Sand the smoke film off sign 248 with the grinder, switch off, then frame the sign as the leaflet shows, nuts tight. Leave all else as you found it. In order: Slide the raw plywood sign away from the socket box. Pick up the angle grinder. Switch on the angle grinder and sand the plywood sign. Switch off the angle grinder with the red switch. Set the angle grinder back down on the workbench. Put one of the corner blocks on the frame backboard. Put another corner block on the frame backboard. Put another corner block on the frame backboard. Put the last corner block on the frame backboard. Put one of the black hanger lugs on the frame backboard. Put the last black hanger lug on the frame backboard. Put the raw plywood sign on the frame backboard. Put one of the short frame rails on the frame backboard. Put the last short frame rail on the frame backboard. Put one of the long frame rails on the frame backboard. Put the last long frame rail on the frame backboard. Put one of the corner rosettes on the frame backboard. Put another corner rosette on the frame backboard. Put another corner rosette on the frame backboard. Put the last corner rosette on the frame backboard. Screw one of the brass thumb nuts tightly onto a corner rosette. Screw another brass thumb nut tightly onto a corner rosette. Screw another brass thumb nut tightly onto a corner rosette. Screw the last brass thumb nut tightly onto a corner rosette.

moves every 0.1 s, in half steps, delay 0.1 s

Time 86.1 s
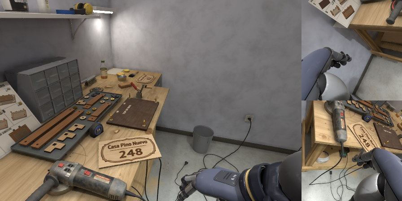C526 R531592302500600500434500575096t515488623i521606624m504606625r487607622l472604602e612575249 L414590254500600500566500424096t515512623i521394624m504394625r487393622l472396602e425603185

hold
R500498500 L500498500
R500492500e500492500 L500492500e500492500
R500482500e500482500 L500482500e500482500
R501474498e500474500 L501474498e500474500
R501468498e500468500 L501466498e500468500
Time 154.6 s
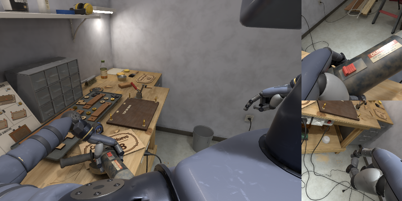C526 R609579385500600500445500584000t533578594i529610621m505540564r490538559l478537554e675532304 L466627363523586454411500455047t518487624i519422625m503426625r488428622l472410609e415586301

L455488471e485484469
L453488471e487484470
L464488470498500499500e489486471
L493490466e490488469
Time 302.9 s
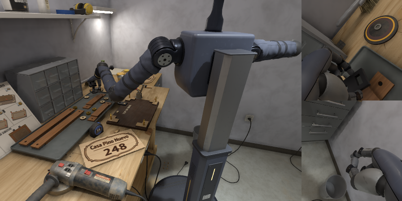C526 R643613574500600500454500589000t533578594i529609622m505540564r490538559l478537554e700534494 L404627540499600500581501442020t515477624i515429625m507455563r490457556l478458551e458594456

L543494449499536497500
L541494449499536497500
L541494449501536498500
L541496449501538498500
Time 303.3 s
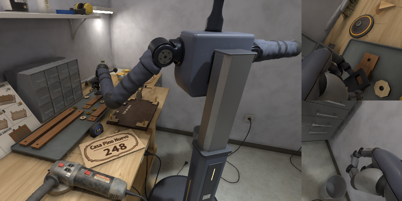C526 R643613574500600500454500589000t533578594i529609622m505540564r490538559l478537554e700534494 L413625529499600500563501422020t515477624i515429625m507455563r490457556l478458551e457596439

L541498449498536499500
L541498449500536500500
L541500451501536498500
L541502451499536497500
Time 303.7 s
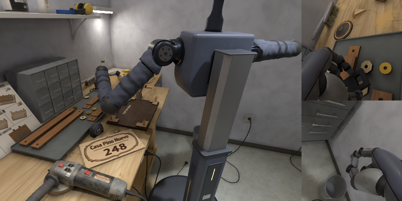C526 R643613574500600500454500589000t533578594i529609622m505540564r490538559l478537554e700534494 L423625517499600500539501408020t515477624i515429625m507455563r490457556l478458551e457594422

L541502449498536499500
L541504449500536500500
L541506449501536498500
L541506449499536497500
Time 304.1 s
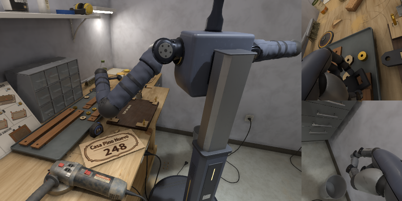C526 R643613574500600500454500589000t533578594i529609622m505540564r490538559l478537554e700534494 L432625506499600501512501401020t515477624i515429625m507455563r490457556l478458551e458590409

L541506451499534497500
L541506451498534499500
L537506456500532500500
L529504466501524498500
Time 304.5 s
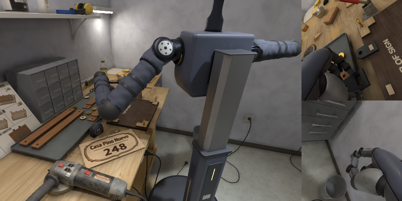C526 R643613574500600500454500589000t533578594i529609622m505540564r490538559l478537554e700534494 L441626495499600500485500401020t515477624i515429625m507455563r490457556l478458551e462586398

L518502479499514497500
L507500492498506499500t502490498
hold
hold
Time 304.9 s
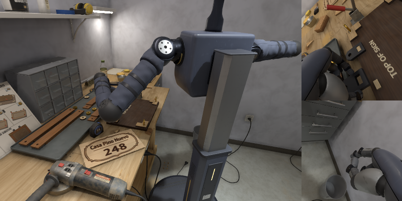C526 R643613574500600500454500589000t533578594i529609622m505540564r490538559l478537554e700534494 L445627491499600500476500403020t516477624i515429625m507455563r490457556l478458551e463585394

L512502489498504499500
L524504481499506497500
L519512483
L509522493
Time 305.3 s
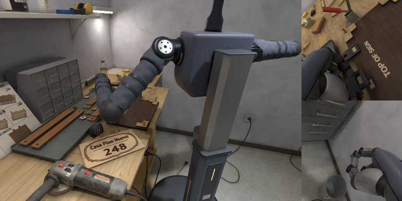C526 R643613574500600500454500589000t533578594i529609622m505540564r490538559l478537554e700534494 L448628488500600500473500404020t516477624i515429625m507455563r490457556l478458551e466585392

L503532499
L500538500
L500530500
L500516500
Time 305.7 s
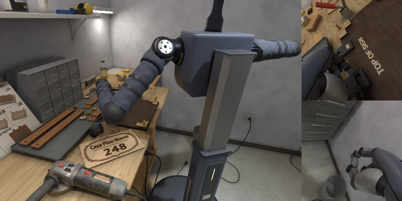C526 R643613574500600500454500589000t533578594i529609622m505540564r490538559l478537554e700534494 L448635488501600499473500404020t516477624i515429625m507455563r490457556l478458551e467586392

hold
L500502500t499490498
hold
hold
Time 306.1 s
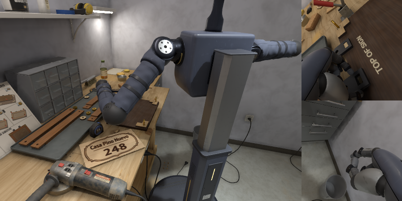C526 R643613574500600500454500589000t533578594i529609622m505540564r490538559l478537554e700534494 L448636488500600500473500404020t516477624i515429625m507455563r490457556l478458551e468587392

L500506500
L501512498
L501512498
L500512500
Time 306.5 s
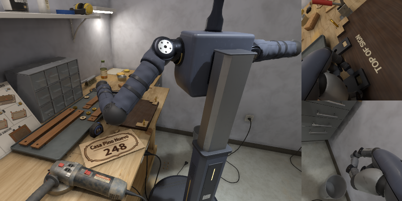C526 R643613574500600500454500589000t533578594i529609622m505540564r490538559l478537554e700534494 L448638488500600500473500404020t515477624i515429625m507455563r490457556l478458551e468587392

L500508500
hold
hold
Lt501495499i501505499
Lt501500500i500501500
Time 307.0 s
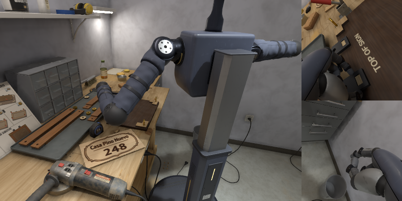C526 R643613574500600500454500589000t533578594i529609622m505540564r490538559l478537554e700534494 L448639488500600500473500404020t515477624i515429625m507455563r490457556l478458551e468588393

Lt500502500i500498500
Lt500503500i500497500
Lt500503500i500496500
Lt500504500i500495500m500501503r500501502l500501501
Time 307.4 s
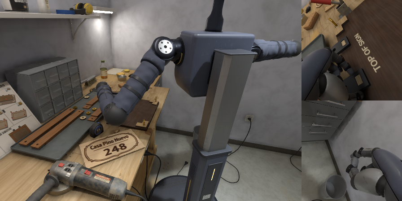C526 R643613574500600500454500589000t533578594i529609622m505540564r490538559l478537554e700534494 L448639488500600500473500404023t515480624i515427625m507455563r490457556l478458551e468588393

Li500494500m500500506r500500504l501503503
Lt500503500i500494500m500500506r500501504l500501504
Li500495501m500500506r500502506l501502504
Lm500501505r500502505l501501506
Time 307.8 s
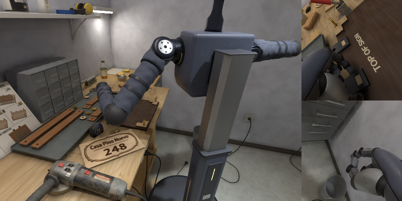C526 R643613574500600500454500589000t533578594i529609622m505540564r490538559l478537554e700534494 L448639488500600500473500404029t515483624i515422625m507456568r490458559l478460553e468588393

L500494500m500501504r500501504
L500484500
L499468502i500502500r500500502
L500450500i500503499
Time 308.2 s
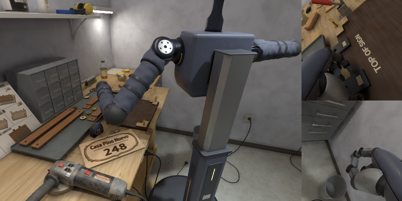C526 R643613574500600500454500589000t533578594i529609622m505540564r490538559l478537554e700534494 L448638488500600500473500404031t515484624i515419626m507457573r490459565l479461559e468587392

L500444500
L500450500
L500446500m500500501
L499430502
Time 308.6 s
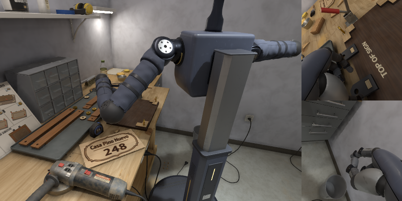C526 R643613574500600500454500589000t533578594i529609622m505540564r490538559l478537554e700534494 L448626488500600500473500404030t515484624i515422625m507457574r490460566l479461559e465584392

L500428500
L500442500
L500464500
L500484500
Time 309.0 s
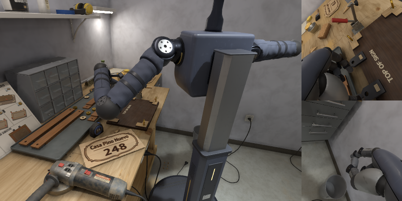C526 R643613574500600500454500589000t533578594i529609622m505540564r490538559l478537554e700534494 L448612488500600500473500404030t515484624i515422625m507457574r490460566l479461559e462580392

hold
hold
hold
B493500502
B482500505
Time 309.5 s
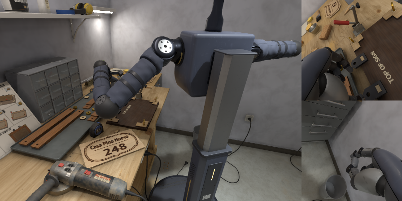C526 R643613574500600500454500589000t533578594i529609622m505540564r490538559l478537554e700534494 L448610488500600500473500404030t515484624i515422625m507457574r490460566l479461559e461580392

B469500509
B458500513
B449499516
B443499518
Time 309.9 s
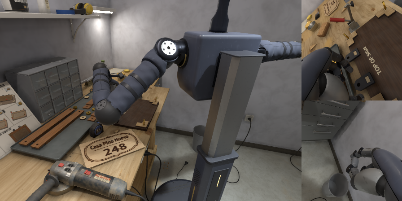C526 R644614564500600500452500588000t533578594i529609622m505540564r490538559l478537554e702534485 L451610474501600499475499403030t515484624i515422625m507457574r490460566l479461559e465580378

B440499517
B439499517
B441499517
B445499515
